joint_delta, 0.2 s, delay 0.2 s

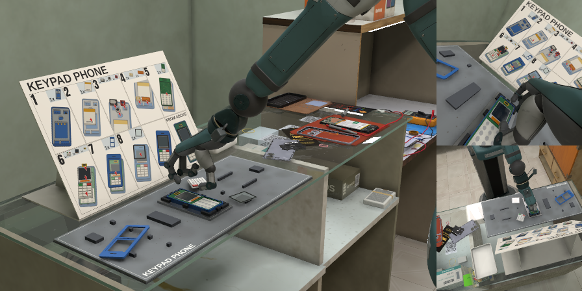R joints -3 29 110 3 12, 638 48 39, 2 13 -99, 99 -12 1, 30, tips 16 16 107, 16 78 108, 6 43 72. Torso joints 675. Camera 74 1033 534, 43 -84 -33, -89 -45 -1

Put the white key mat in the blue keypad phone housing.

R509492500510529501t500499500i500500500m500500502
